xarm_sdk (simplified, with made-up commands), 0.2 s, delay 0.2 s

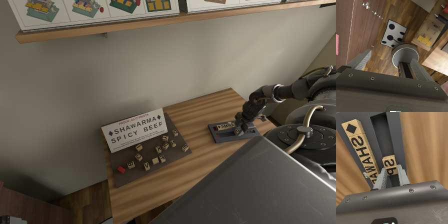R 284 -671 38, 4 -1 -100, -90 42 -4, 29. L 399 346 203, 0 0 -100, 0 -100 0, 110. Base. Head -35 47. Camera 115 -45 744, 56 -39 -73, -57 -82 0
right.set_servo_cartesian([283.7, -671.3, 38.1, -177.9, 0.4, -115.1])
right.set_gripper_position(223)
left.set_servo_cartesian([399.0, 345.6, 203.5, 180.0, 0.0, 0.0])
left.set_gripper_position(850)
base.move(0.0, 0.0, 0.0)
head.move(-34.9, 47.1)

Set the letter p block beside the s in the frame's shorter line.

right.set_servo_cartesian([272.8, -696.7, 37.1, -179.7, 0.0, -115.1])
right.set_gripper_position(161)
left.set_servo_cartesian([399.0, 344.6, 204.0, 180.0, 0.0, 0.0])
